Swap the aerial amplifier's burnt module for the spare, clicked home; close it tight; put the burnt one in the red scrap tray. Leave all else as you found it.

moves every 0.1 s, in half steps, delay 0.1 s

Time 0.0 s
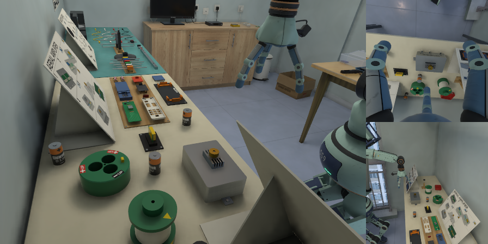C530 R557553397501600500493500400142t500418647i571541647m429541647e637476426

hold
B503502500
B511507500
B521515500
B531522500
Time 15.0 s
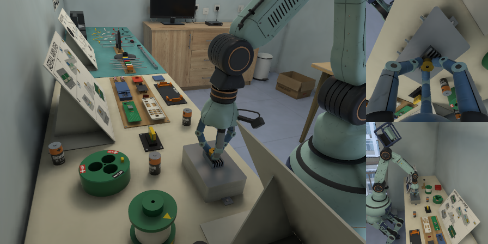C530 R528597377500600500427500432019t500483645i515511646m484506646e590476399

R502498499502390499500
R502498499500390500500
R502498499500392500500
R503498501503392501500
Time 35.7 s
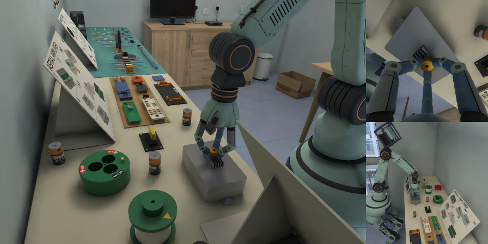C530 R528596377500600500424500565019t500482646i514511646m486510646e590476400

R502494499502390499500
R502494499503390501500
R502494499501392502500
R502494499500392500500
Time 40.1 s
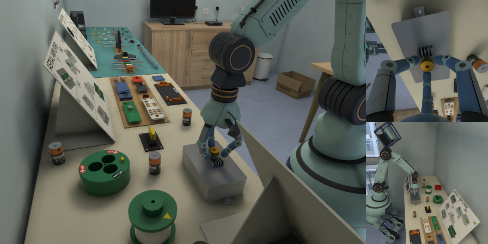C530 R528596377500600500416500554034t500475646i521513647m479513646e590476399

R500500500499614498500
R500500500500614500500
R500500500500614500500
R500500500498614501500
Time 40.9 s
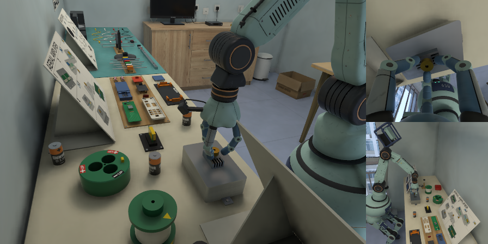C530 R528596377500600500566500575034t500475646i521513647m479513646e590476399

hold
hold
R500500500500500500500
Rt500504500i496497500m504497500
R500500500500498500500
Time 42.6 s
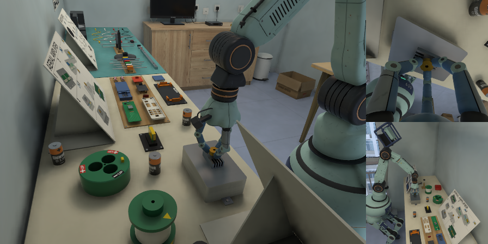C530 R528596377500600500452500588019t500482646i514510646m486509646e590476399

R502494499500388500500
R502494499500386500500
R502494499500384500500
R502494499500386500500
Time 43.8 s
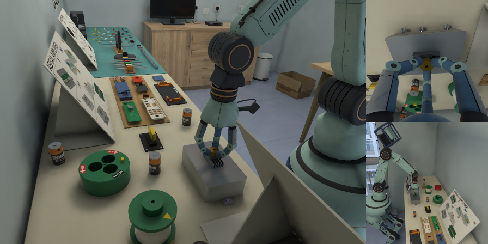C530 R528595377500600500497500400019t500482646i514510646m485509646e590476399

R501494502500386500500
R501494502502386499500
R501494502501394502500
R501494502501434502500i479480482m522485484
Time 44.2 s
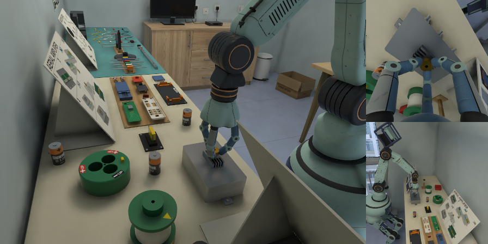C530 R528595377501600500574500433019t500482646i514509646m486509646e590476399

R501496502500478500500
R500500500500496500500
Rm520485486
R498496501
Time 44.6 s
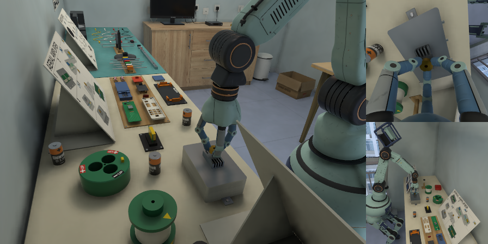C530 R528595377500600500586500448019t500481646i515508646m486508645e591476400

R498488501t500515493i485485489m513489492
R498478501500502500500t500517492i483484488m515488491
R490470494500510500500t500520490i481483485m517487489
R478470484500522500500t500517492i485486490m512490493
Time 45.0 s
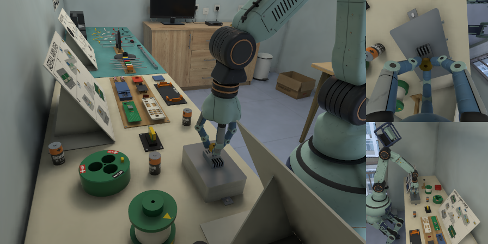C530 R528591377500600500585500447019t500480647i515507646m486508645e593475400

R457482471500542500500
R440492459500562500500
R436498457499574498500t500518491i484486488m513489491
R440500459499576498500t500520490i481484486m515487490
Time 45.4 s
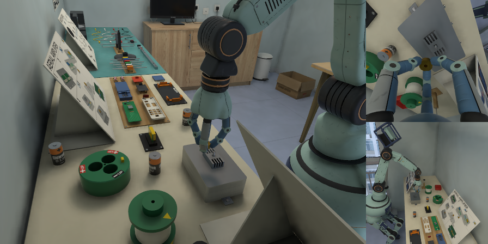C530 R517588370500600501559500420020t500480646i515507646m486508645e584479396

R444502462498578501500t500522488i479483484m518486488
R445510464499578503500t500523487i478483483m519486487
R458534472498576501500t500523488
R471560479498572501500t500522488
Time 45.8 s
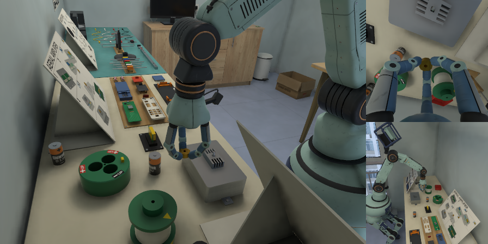C530 R505590362500600500504500400019t500480646i515507646m486508645e573485391

R485582490500560500500
R495590498500544500500
R498576501499524503500m518485488
R500552500
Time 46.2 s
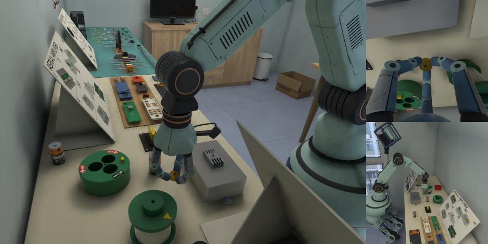C530 R502607360501600500465501406019t500480646i515507646m486508645e564492387

R503534501
R503520501500500500500t500520490i482484487m515487490
R500508500t500517492i486487490m510490493
hold
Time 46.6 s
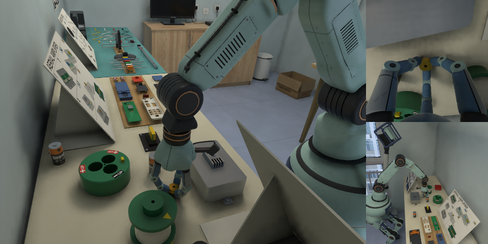C530 R502614360500600500463500407019t500480646i515507646m486507645e562494386

R500500500t500518491
Rt500519491
Rt500514493i489490493m508492495
R500498500t500505498i496496498m503497499
Rt500499500i501500500m499500500
R500496500t500497500i503501500m497502500
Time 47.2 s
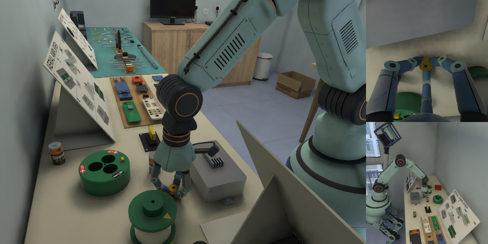C530 R502614360500600500464500407021t500479647i515508646m485508646e562493386

R500492500t500495500i504502500m496502500
R500478500t500483500i517510500m483510500
R500462500t500483499i516511500m484510500
R500440500500496500500t500489499i513509500m487508500
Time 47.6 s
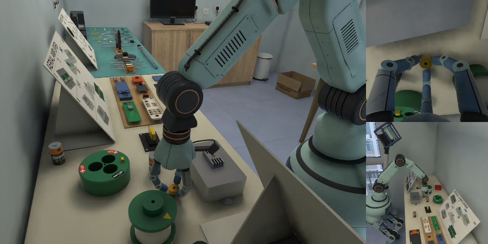C530 R502610360500600500464500407042t500468647i524513646m476513646e564491387

R503420501500488500500t500497500
R511412508500478500500
R522420516500468500500
R541450530502460499500
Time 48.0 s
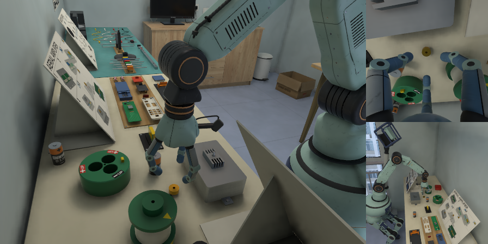C530 R503596361499600500472500404061t500461647i533519646m467518646e571486390

R560478545502456499500m500501501
R576494557502450499500
R583502562502446499500
R571514553501454497500
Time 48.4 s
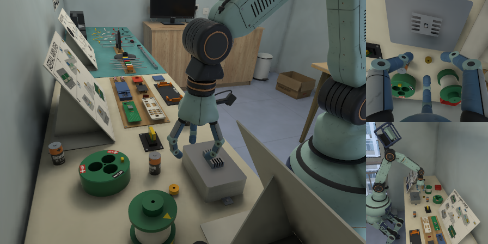C530 R518589372499600500511500401061t500461647i533519646m467519647e588477398

R552526538501468497500
R526540520500480500500
R509550509500488500500
R501542502
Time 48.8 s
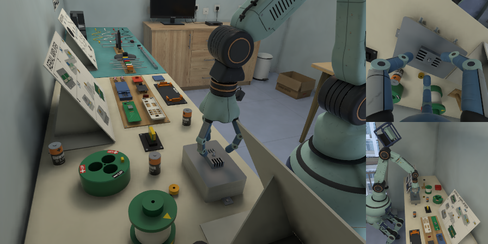C530 R527596379499600500533500406061t500461647i534519646m467519647e589476399

R499528498
R500514500
R500504500
hold
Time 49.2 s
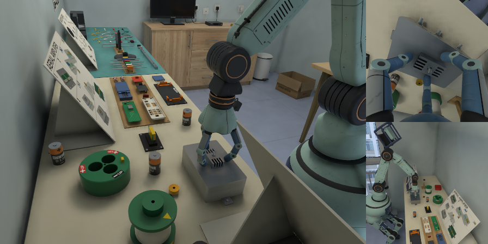C530 R527601379500600500534500406061t500461647i534519646m467519647e587477399

hold
Rt500505500i496498501m505497500
hold
Rt500505500i496498500m505497500
Rt500505500i495497500m505497500
Rt500505500i495497500m505497500
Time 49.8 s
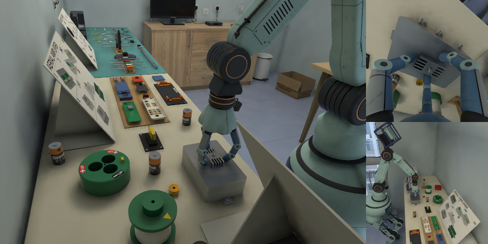C530 R527601379500600500534500406051t500466647i530517647m472516647e587477399

Rt500505500i495497500m505497500
Rt500505500i495497500m505497500
Rt500500499i495497500m505497500
Rt500499500i495497500m501499500
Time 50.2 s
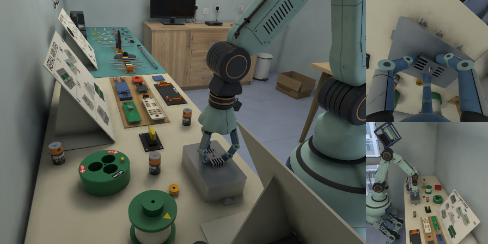C530 R527601379500600500534500406040t500471647i524514647m476514648e587477399

Rt500505498i496498498m505497497
Rt500512497i488494495m513493494
Rt500514496i486492493m516491493
R500492500m515492494
R502476499t500512496i485492493m516492493
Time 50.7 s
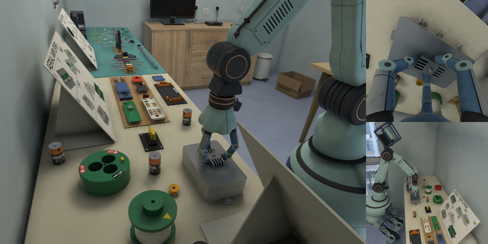C530 R527601379500600500534500406036t500473646i523512646m478512646e587477399

R501466497t500513495i483493492m518492492
R501460497t500515494i481492491m519492491
R500458500i480492491m520491491
R498456505
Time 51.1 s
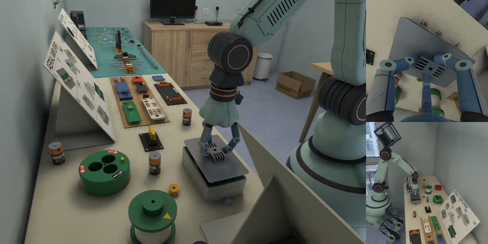C530 R527594379500600500534500406035t500474646i523511646m478511646e592475400

R493460526500510500500m521491490
R486472555500530500500t500507497i485495494m516494493
R479484579500556500500t500508497i483494493m518494492
R477494589499582498500t500510496i481493492m520492491
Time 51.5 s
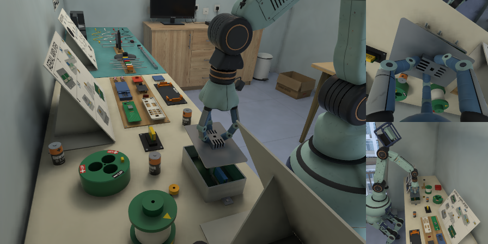C530 R525586387499600500518500402034t500476645i523512646m478512646e596474402

R478498586501596497500t500512495i479492490m522492489
R480500581502598499500
R481502580503598501500
R480504581500596500500
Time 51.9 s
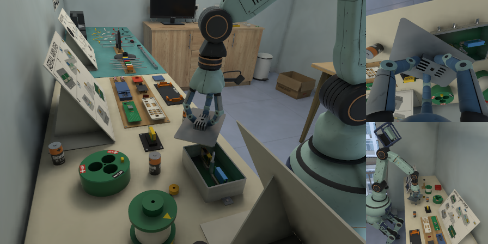C530 R520586406500600500449500414033t500477645i523512646m478512646e592475404

R483520566500584500500
R489544547502570499500i478493490m522492490
R494566523503550501500
R498584508501528502500
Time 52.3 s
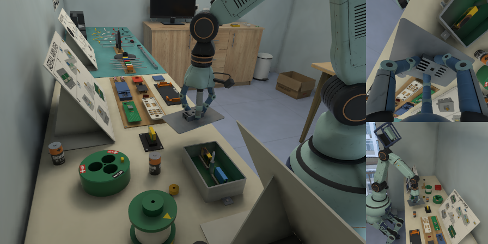C530 R517593419501600500409501458033t500477645i522512646m478512646e584479407

R500582500t500510496i479493491m522493490
R500564500500502500500
R500542500
R502526499i478493490m522493490
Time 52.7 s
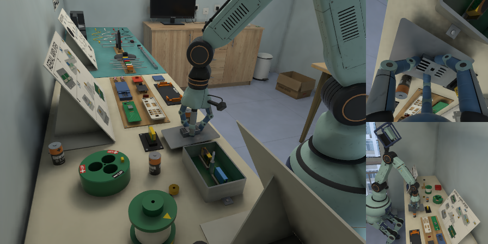C530 R517610419501600500406501466033t500477645i522513646m478513647e574483409

R502514499
hold
Ri479494491m522494490
hold
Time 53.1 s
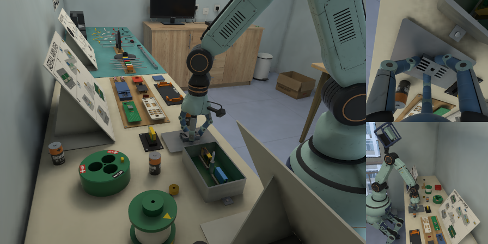C530 R517612419500600500406500466034t500477645i523513646m478513647e573484409

hold
Rt500505498i489497496m512497496
R500500500t500499500i500499500m500499500
R503498501t500498500i502501500m498501500
R503492501t500496500i503502500m497502500
R503478501t500493501i505503500m494504500
R500460500t500493501
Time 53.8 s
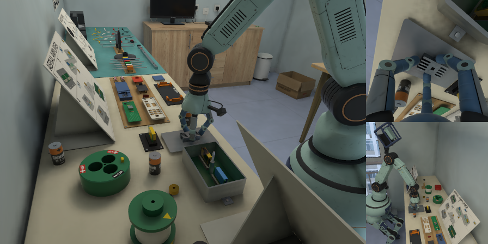C530 R518610419500600500406500466042t500473645i526515647m475515647e575483408

R499434498m496502500
R502414495t500497501
R506418477
R510436454
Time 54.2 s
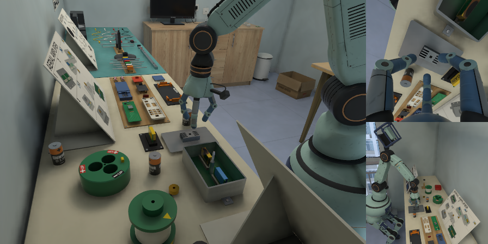C530 R518593417500600500406500466051t500467647i529517647m471517647e586478406

R515462422
R522488396
R522502384
R520510392
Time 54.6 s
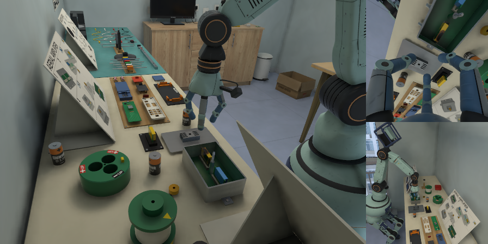C530 R522589397500600501406500466051t500467647i529517647m471517647e593475403

R514520425
R508528460
R504522482
hold
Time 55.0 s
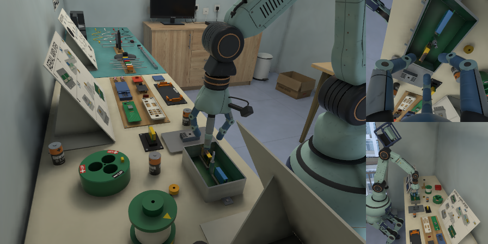C530 R524593385501600501406501465051t500467647i529517647m471517647e590476401

hold
hold
R499520503t500506500i495497500m505497500
R499542503
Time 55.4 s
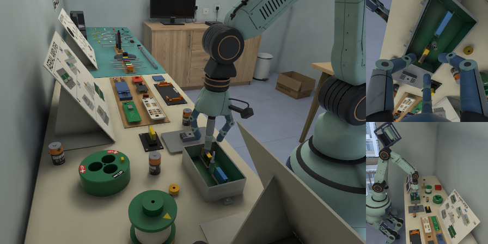C530 R525595385500600500406500465049t500468647i528516647m471516647e589476401

R498554501t500506500m505497500
R500554500499500503500t500504500i495497500m505497500
R500542500t500503499i496498499m504498499
R501528502t500501500i497499500m502499500
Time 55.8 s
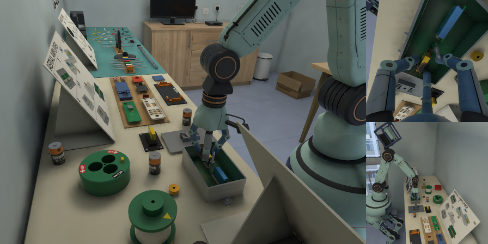C530 R524606386500600500406500466035t500475647i522513647m478513647e582479399

R500514500
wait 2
R500500500
Rt500506500i496497500m504497500
hold
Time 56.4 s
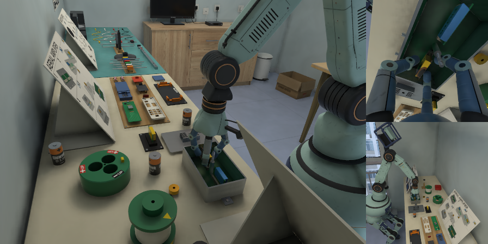C530 R524608386499600500406499465034t500475647i521513647m479513647e581480399

Rt500506500i495497500m505497500
Rt500506500i495497500m505497500
Rt500506500i495497500m505497500
Rt500501500i495497500m505497500
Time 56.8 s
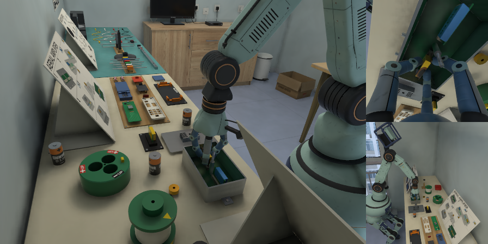C530 R524608386499600500406499465020t500482647i516509647m484509647e581480399

Ri495497499m505497499
Rt500499499i500499499m506496499
Rm506497499
Rm505497500
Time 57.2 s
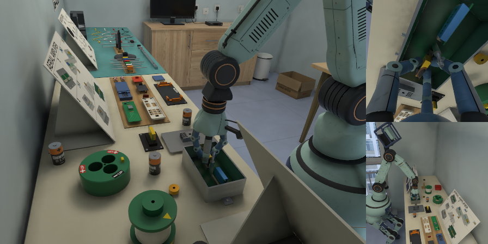C530 R524608386499600500406499465016t500481647i513508647m488507647e581480399

Rm505496499
Rm506496499
Rt500502499i499500500m503497498
Rt500512494i487493493m514491490
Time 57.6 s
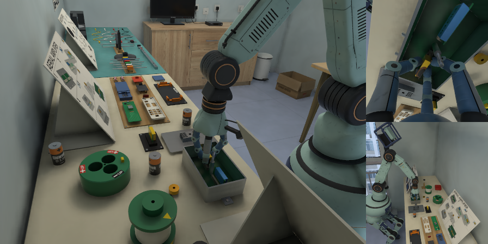C530 R524608386499600500406499465015t500481647i514508646m492506648e581480399

Rt500522489i476487484m524484480
Rt500527484i471483477m530481472
Ri477485481m526481475
R500490500t500526484
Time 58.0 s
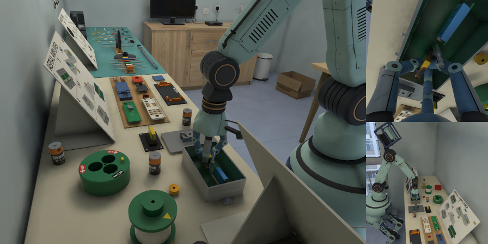C530 R524608386499600500406499465005t500483646i507505643m496505645e581480399

R500484500i476485480m525481476
R500478500
R499468498
R502450499
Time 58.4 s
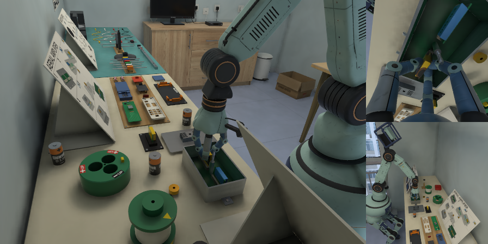C530 R524604386499600500406499466005t500484646i507506643m496505645e584478400

R501432502
R499428516501502497500
R495434537500504496500
R491458568497510490500
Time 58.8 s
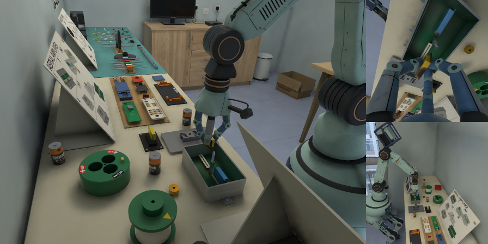C530 R524590388500600500406500466005t500484646i507506643m496505645e593475402

R487484595497514486500
R484496610498518483500
R482500616500522479500
R483502618501524477500i477485480m524480476
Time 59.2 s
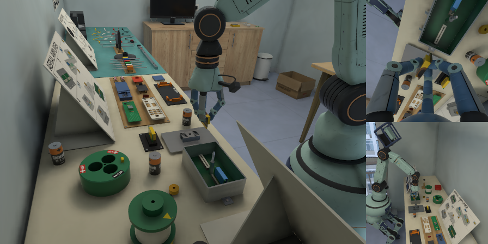C530 R522586409511599496403509478005t500484646i507506643m496505645e586477406

R484504615500524475500
R484504615502524474500
R482504616504526473500
R484504615505526475500
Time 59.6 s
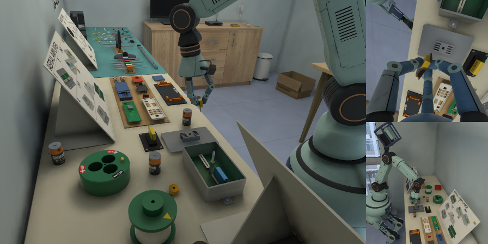C530 R519586431526596493403525493005t500484646i507505643m496505645e575483412

R485506612505524475500
R488522597504520478500m524479477
R488544576506516481500
R491574548507514483500
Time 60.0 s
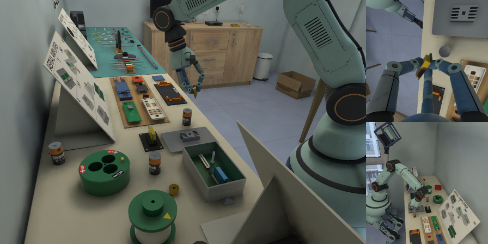C530 R516589456543590488411544512005t500484646i507505643m496505645e558500428

R496596522505512484500
R499588507503508489500
R498568501504504495500
R499542498
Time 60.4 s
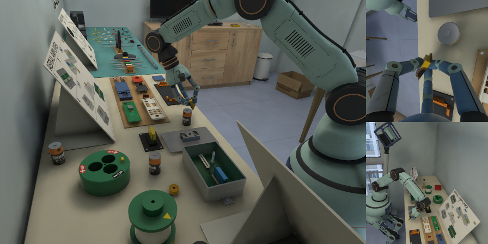C530 R515607461551585487418553521005t500484646i507505643m496505645e549512433

R500524500
R500510500m523479477
hold
R500500500
